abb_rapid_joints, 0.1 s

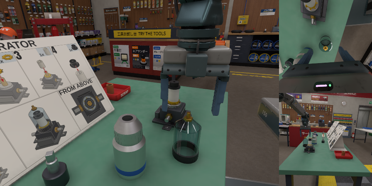R joints 4 30 49 98 -26 63 -37, 487 263 928, 1 -1 -100, -100 0 -1, 90. Torso joints 410. Camera 518 579 1085, 21 -90 -38, -98 -22 -3
MoveAbsJ [4.2,30.1,49.1,98.2,-25.6,63.4,-37.2], vmax, fine, tool0;
g_MoveTo 89.9;
Set_torso [410.4];

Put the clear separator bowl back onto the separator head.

MoveAbsJ [3.0,32.2,47.3,100.8,-27.7,59.2,-35.5], vmax, fine, tool0;
g_MoveTo 77.9;
